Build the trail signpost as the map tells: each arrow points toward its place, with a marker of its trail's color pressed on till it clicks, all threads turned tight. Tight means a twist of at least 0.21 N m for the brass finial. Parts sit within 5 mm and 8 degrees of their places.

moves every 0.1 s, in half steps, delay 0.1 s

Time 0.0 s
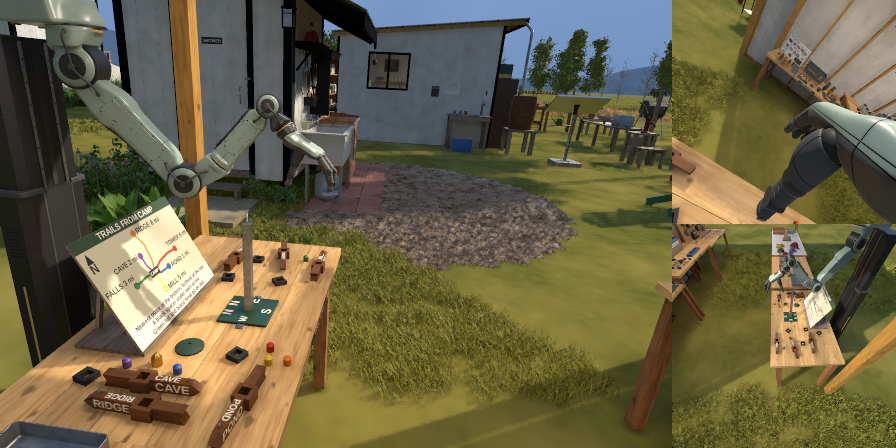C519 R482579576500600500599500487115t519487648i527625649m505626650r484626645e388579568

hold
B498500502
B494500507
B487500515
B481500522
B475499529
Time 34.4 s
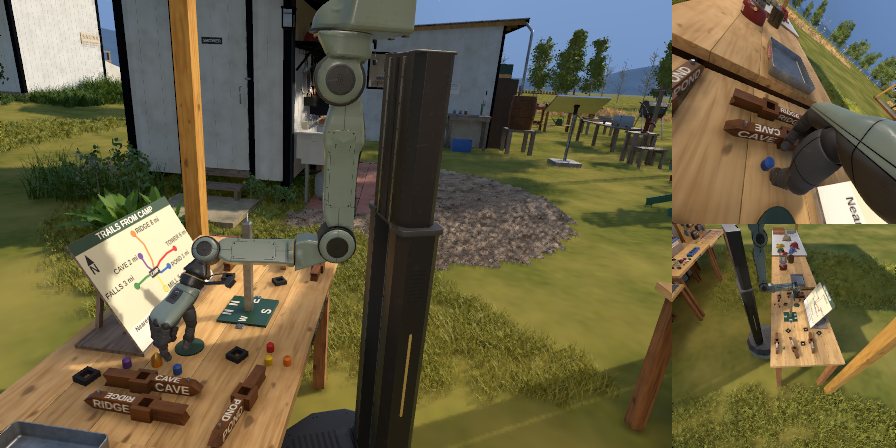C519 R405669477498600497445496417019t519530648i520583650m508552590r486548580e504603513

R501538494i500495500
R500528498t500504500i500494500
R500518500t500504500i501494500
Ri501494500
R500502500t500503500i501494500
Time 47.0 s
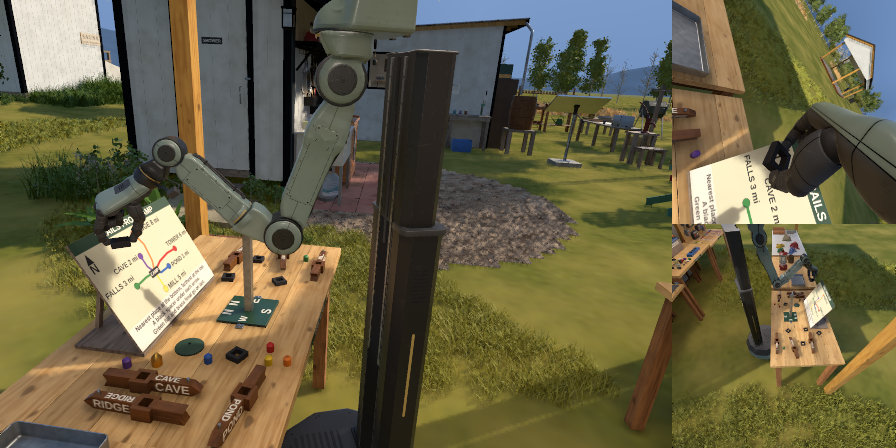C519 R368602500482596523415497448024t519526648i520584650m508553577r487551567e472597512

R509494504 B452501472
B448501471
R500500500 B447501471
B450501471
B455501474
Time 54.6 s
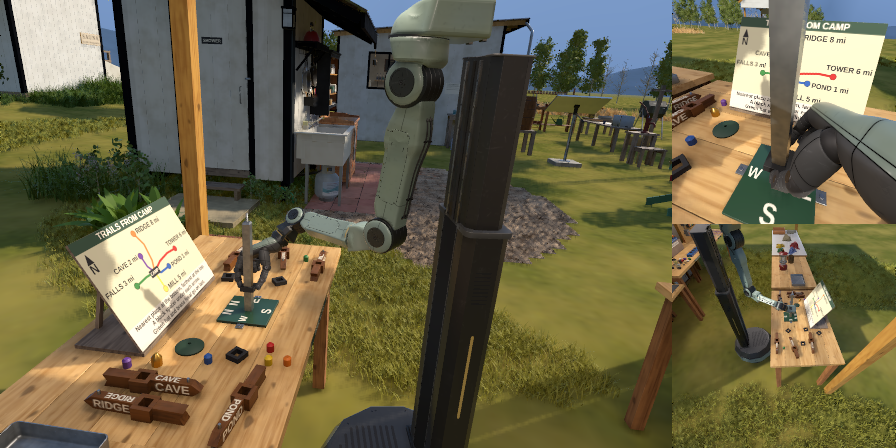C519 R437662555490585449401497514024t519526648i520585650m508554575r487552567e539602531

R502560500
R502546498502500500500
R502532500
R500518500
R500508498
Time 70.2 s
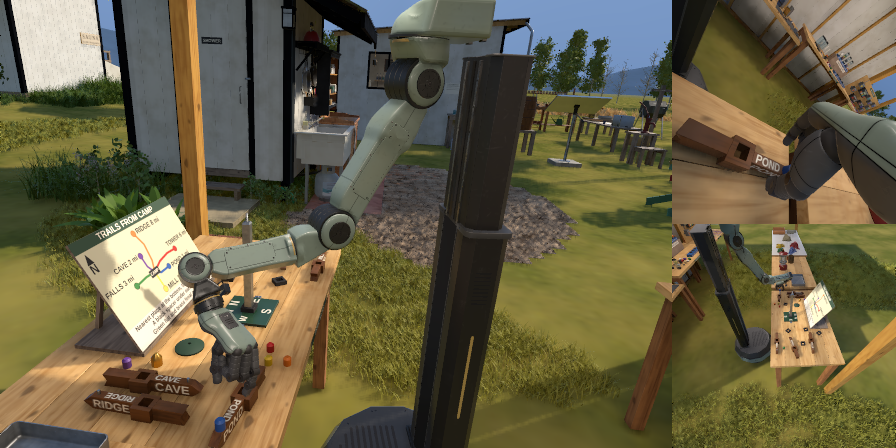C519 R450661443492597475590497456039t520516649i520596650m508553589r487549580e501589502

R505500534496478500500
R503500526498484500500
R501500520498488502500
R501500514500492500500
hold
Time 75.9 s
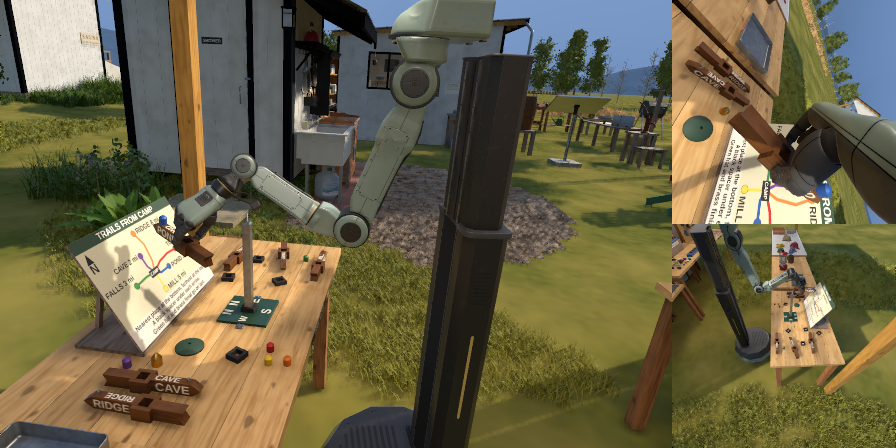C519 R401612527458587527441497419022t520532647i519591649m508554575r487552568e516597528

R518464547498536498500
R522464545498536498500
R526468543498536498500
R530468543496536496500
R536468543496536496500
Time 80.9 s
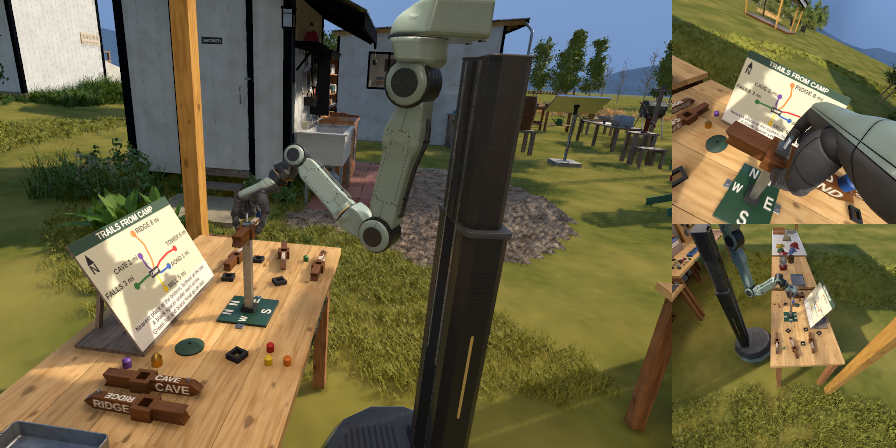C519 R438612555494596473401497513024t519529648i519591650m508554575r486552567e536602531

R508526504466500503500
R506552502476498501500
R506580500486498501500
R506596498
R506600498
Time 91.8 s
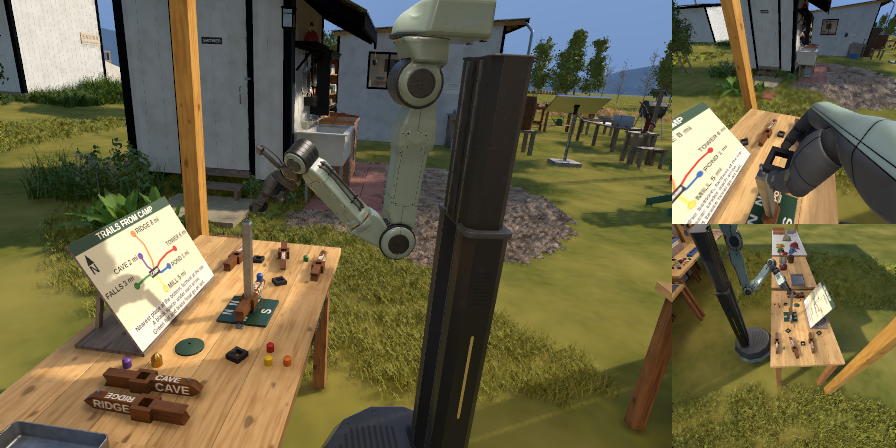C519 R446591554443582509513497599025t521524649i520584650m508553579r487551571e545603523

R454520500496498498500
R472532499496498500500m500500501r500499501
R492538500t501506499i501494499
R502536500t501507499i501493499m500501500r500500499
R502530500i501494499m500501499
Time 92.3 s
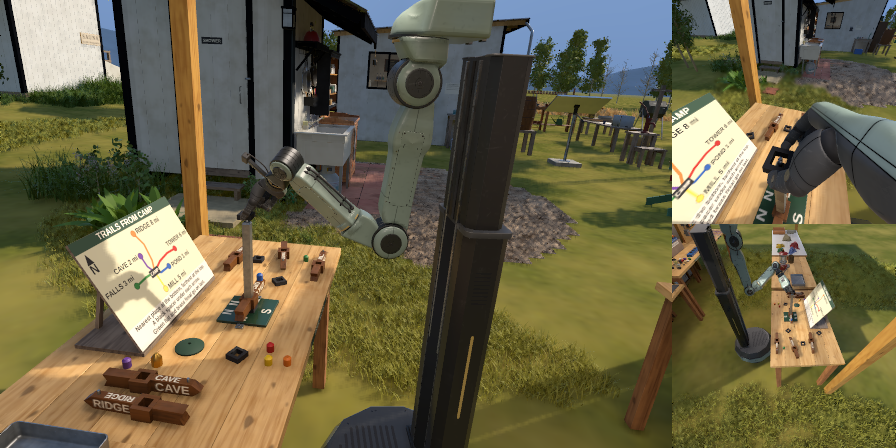C519 R438599553444583506511500599025t521524649i520583650m508553580r487550572e540602523

R500524500t500505499i500495499
R498516500m500500501r500500501
R500510500
hold
hold
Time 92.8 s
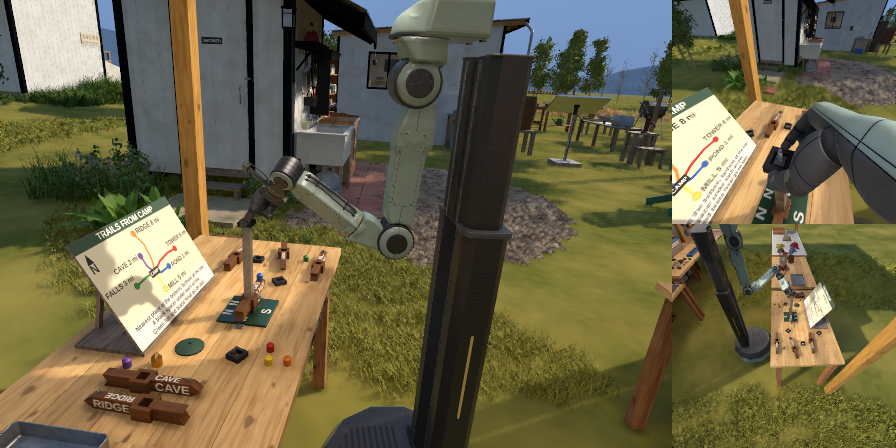C519 R438604553444583506511500599025t521524649i520584650m508553580r487550571e544603524

hold
R500516500
R500536500
R500554500
R500570500
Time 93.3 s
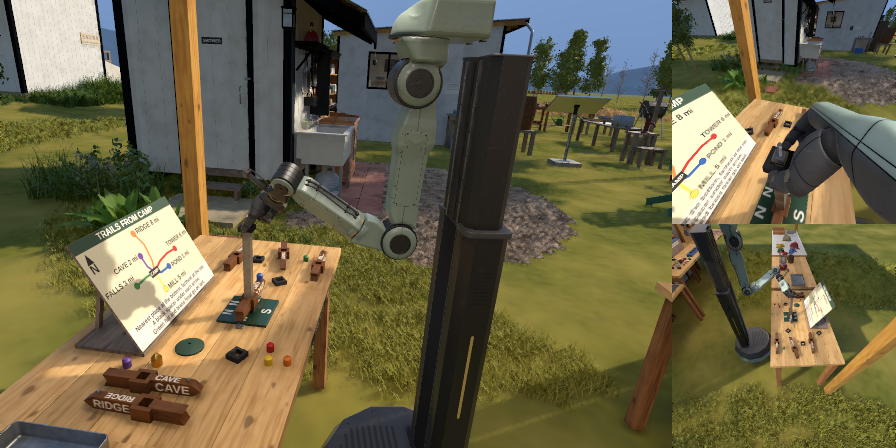C519 R438610553444583506511500599025t521524649i520584650m508553580r487550571e546603524

R500586500
R500596500
R500598500
R500598500t501506499i501494499
R500598500t501505499i501495499
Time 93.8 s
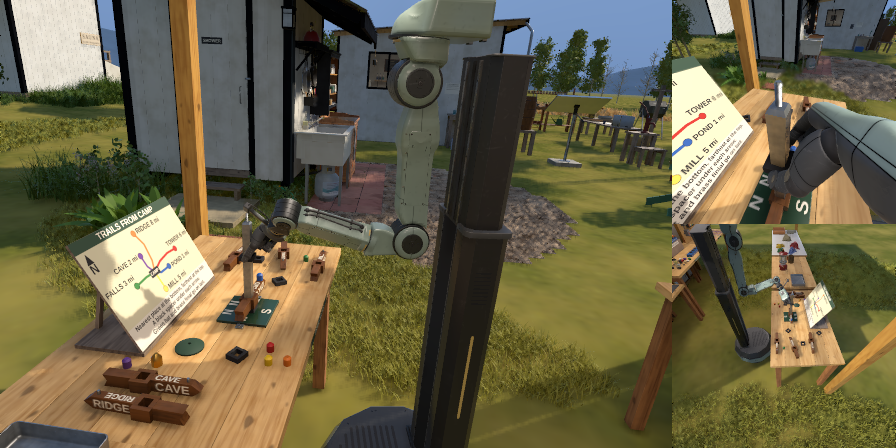C519 R438635553444583506511500599025t520524649i520584650m508553580r487550571e554602524

R498596500
R500586500t501507499i501494499m500500499r500500499
R500572500t501508499i501493499m500500498
R498558500t501509499i501492499m500500497r500501498
R498544500t501510499i501491499r500501498
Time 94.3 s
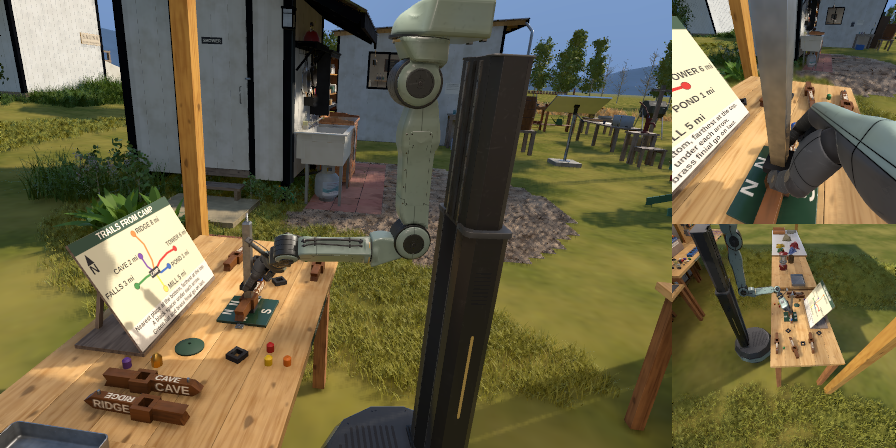C519 R438659553444583506511500599025t521525648i520584650m508553579r487550570e555602524

R500528500i501489498m500501498r500501498
R500516500
R498508500t501508498i501491498r500500499
Rt501506499i501495499
Rt501505499m500499501r500499501
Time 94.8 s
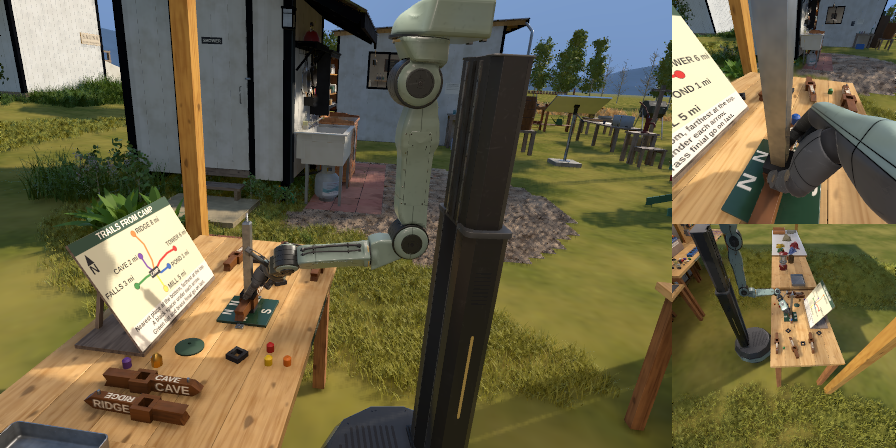C519 R438665554444583506511500599025t520525648i520583650m508554577r487551568e554602524

Rt501507499i501494499m500499502
Rt500504500i500497500
Rt500501500i500499500m500501500r500501500
R500498500t500499500i500500499m500501498r500501499
Ri500500499
R500498498t500499500i500501500m500500499
R508488494500500498500
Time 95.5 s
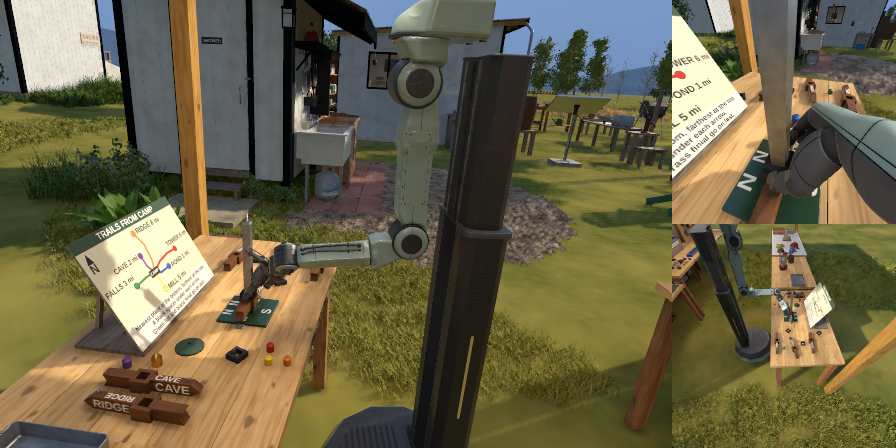C519 R438664553444583506511500599027t520523649i520585650m508554577r487551568e554602524

R518474489500500494500t501497500i500503500
R529464477498500490500t500495500i500507500m500499504r500499503
R533456461499500484500t499503500i500498500m500498513r500497512
R538452445497500474500t499506500i500495500r500497511
R539450431495500468500i500494500
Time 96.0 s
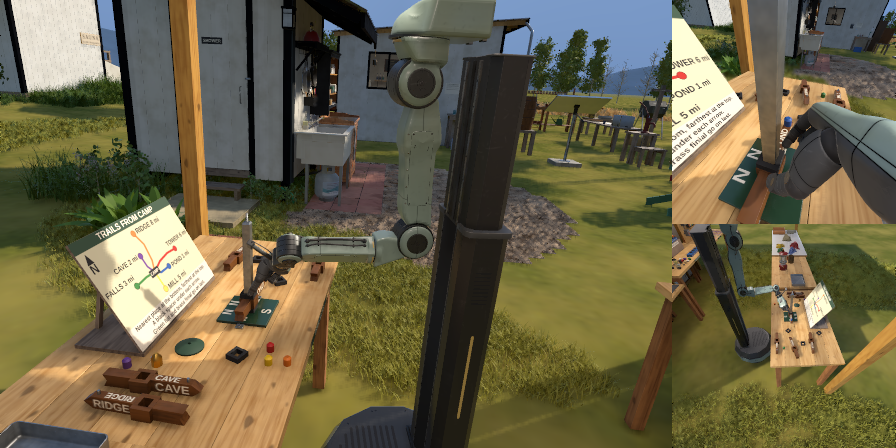C519 R444656548450587506511500599032t520520649i519590650m508553581r487550572e557602525

R533450423495494466500t500505500i500497500
R527450421497488466500t500502500i500497500
R515452424499480472500t500505499i501493499m500500498r500500498
R505456428499472480500t500501500i500499500m500500501r500500501
R496460434499468484500t500501500r500500501
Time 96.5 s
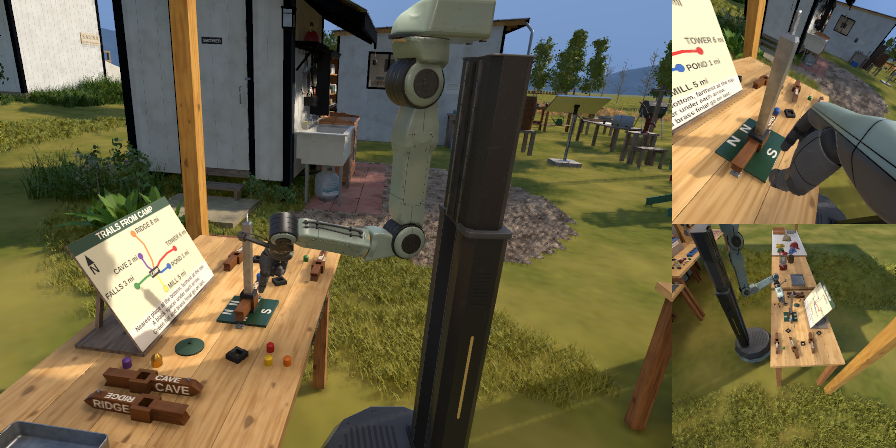C519 R453643528476597501503499600020t520528648i520582650m508552589r487548579e550603525

R490460440500466488500r500500501
R488464444500464492500
R486466447500464494500
R486466449500466496500
R484468453500466498500
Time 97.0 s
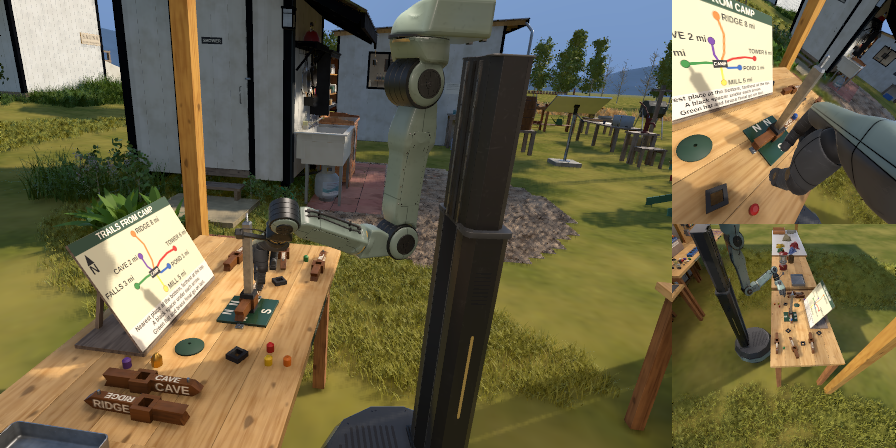C519 R452632511487599497470499595019t520529648i520583650m508552590r487548580e545603522

R484470455500464498500
R482470455500464498500
R482472455500466498500
R482472457498466500500
R483474463498468502500
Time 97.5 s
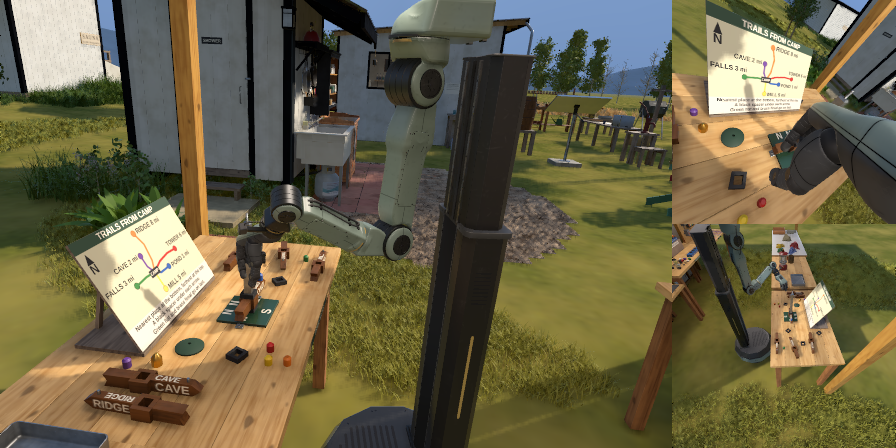C519 R447624498491599494440499580019t520529648i520583650m508552590r487548580e541602520

R485478469498472500500
R487482476498478500500
R489486480500484502500
R493490486500488502500
R496494490500492500500
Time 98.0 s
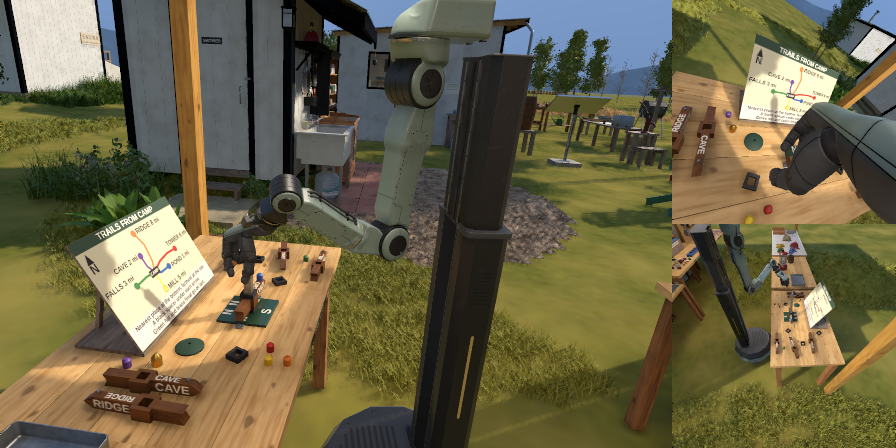C519 R443618489492599492422499563019t520529648i520583650m508552590r487548580e538602518

R498496496498496500500
hold
R500500502500500500500
hold
hold
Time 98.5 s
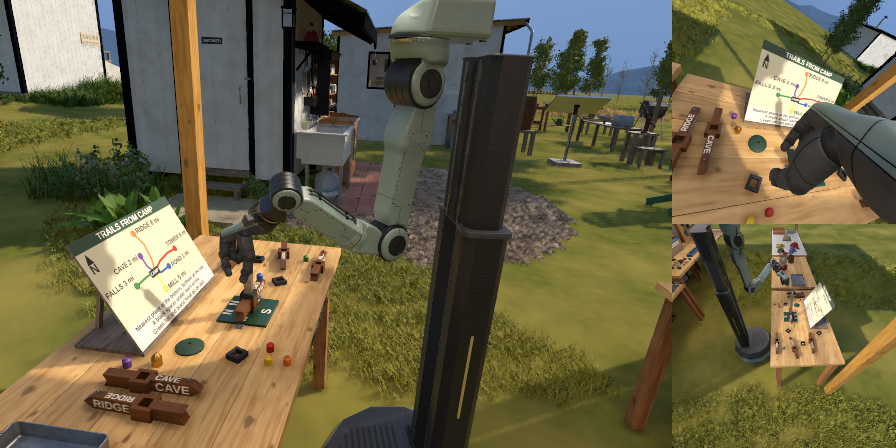C519 R442617488493599491420500560019t520529648i520583650m508552590r487548580e538602518

B506500493
B517500481
B529499469
B538499460
B545498453
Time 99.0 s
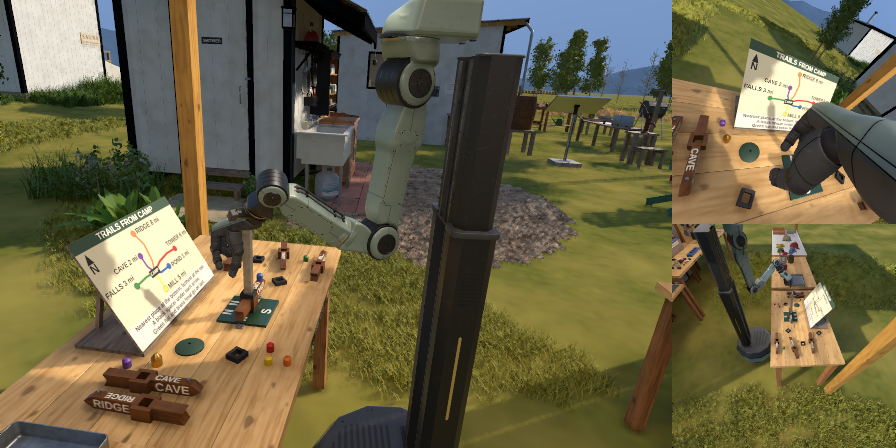C519 R432617497492599492425499566019t520529648i520583650m508552590r487548580e531602519

R496502502 B550498447
B551498445
B549498446
B545498450
B537498459
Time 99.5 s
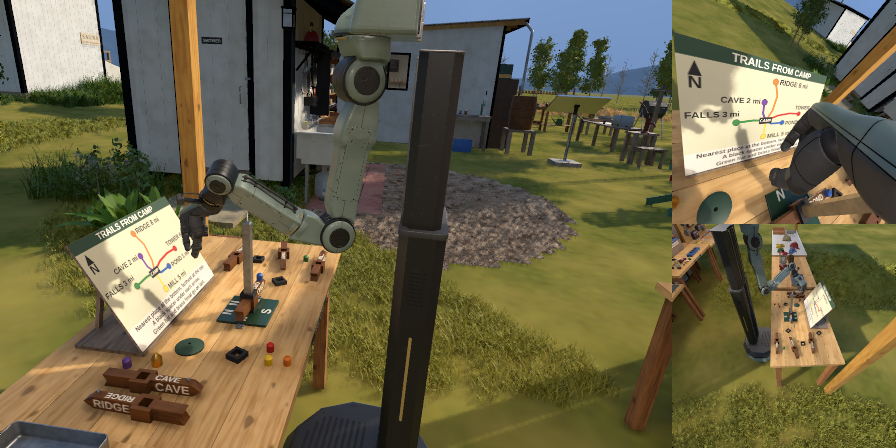C519 R400617528491599493440500580019t520529648i520583650m508552590r487548580e503602528

R504498499 B528499470
B517499483
R507496496
hold
hold
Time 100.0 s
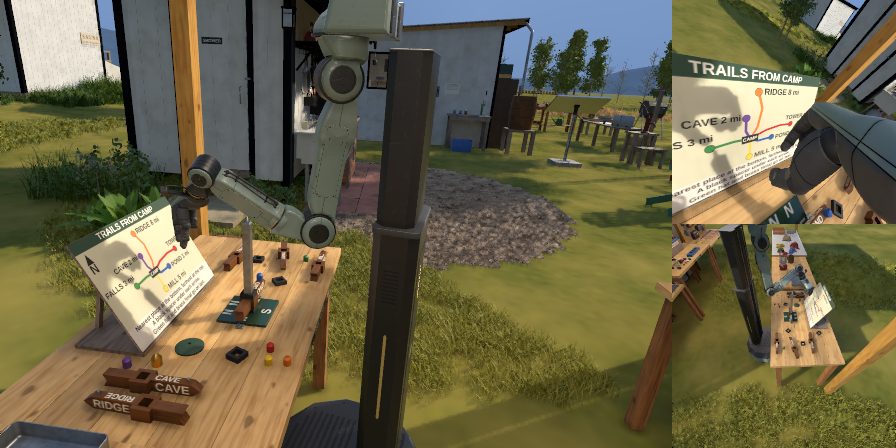C519 R391617540490599494446500584019t520529648i520583650m508552590r487548580e491602535

hold
hold
hold
hold
hold
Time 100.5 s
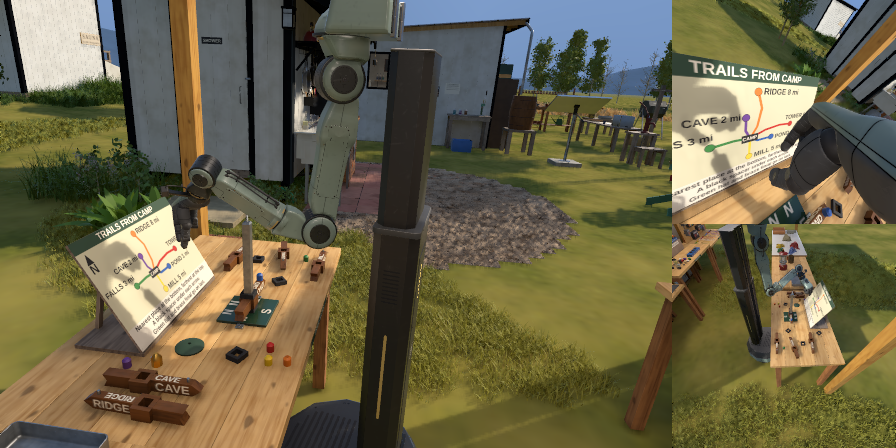C519 R391617541490599494446500584019t520529648i520583650m508552590r487548580e491602535

R503500497500494500500 B500500500
R502502493500488500500
R504504488502480499500
R508506485502474499500
R511506482502470499500
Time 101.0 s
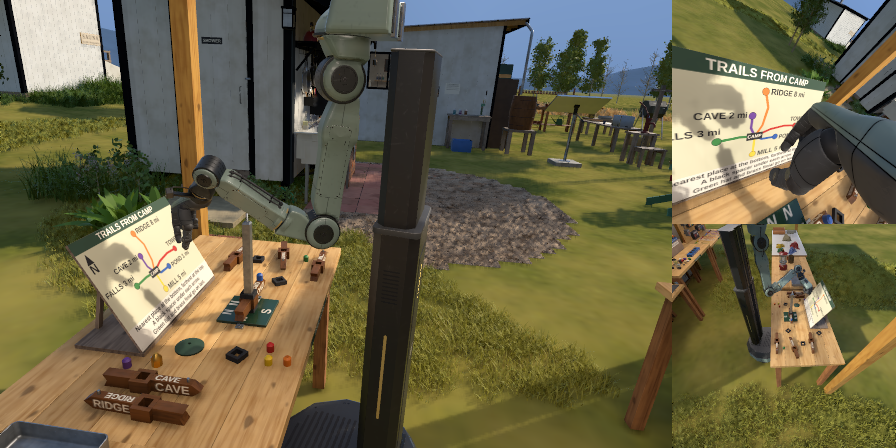C519 R392618538491599494437499577019t520529648i520583650m508552590r487548580e493602535

R510506480502466499500
R511510475502464499500
R511512469502464499500
R513514464502464499500
R513518458502464499500
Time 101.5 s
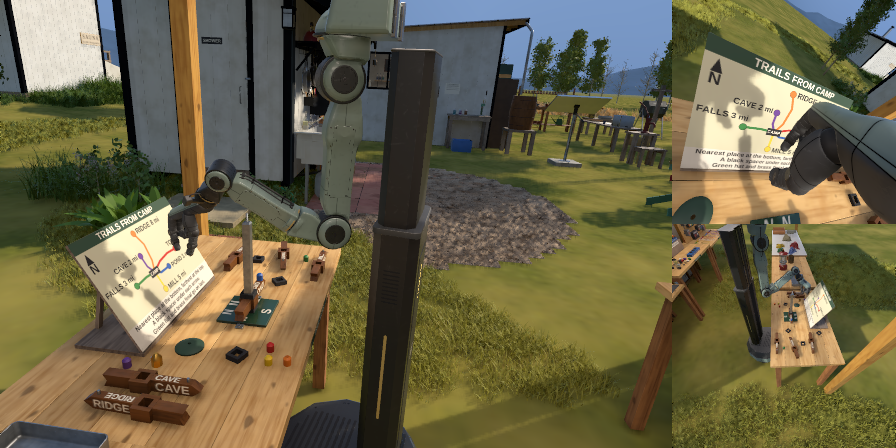C519 R395621531494600494415498552019t520529648i520583650m508552590r487548580e501603537

R514524449502464499500
R514528442502464499500
R514534436502464499500
R513536432502464499500
R507540432503464501500
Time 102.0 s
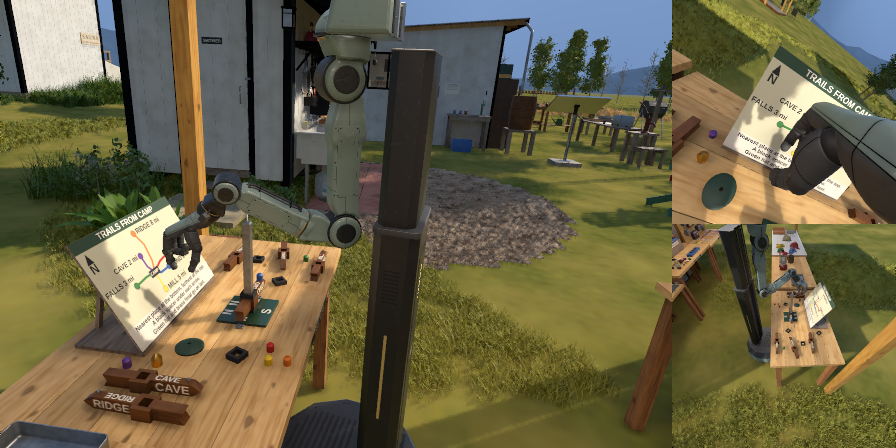C519 R399628515497600496402498519019t520529648i520583650m508552590r487548580e508602539

R495544434503464501500
R480548441502464499500
R468550448500464500500
R458554451501464502500
R451554455501464502500
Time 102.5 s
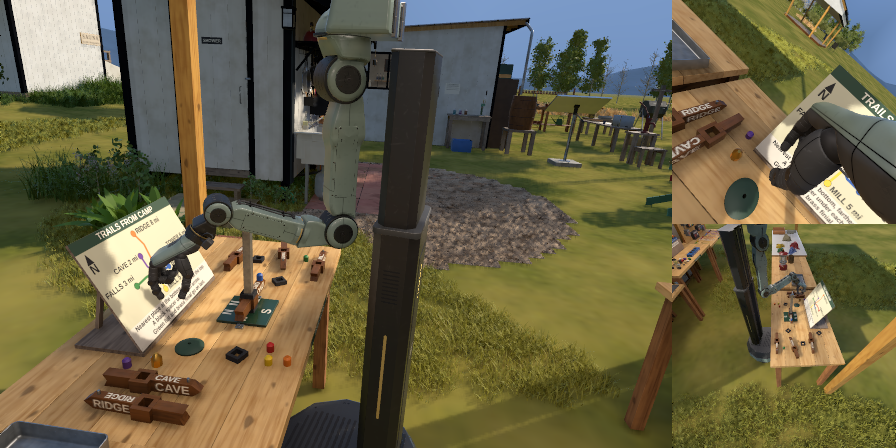C519 R395641499498600498401498484019t520529648i520583650m508552590r487548580e505603538

R446554459499464503500
R441554463499464503500
R442550467499468503500
R446544472499472503500
R453536480501476502500
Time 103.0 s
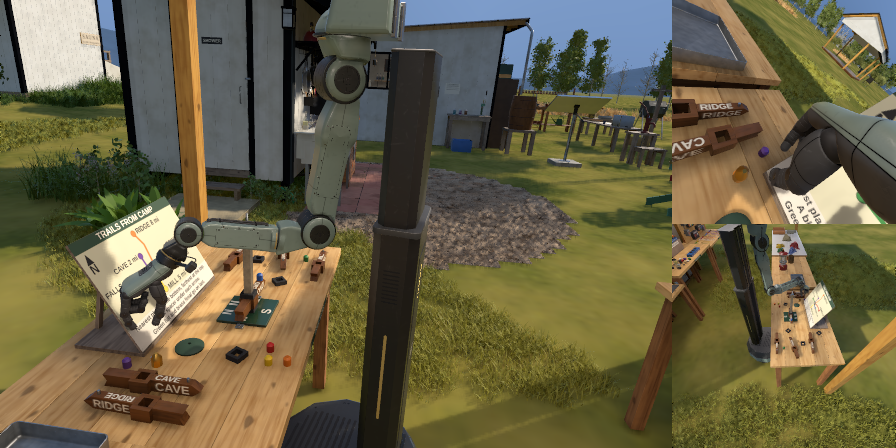C519 R380656488498600498412497452019t520529648i520583650m508552590r487548580e490602533

R461528486501482502500
R473520490498488501500
R483512493498492501500
R491504497
hold
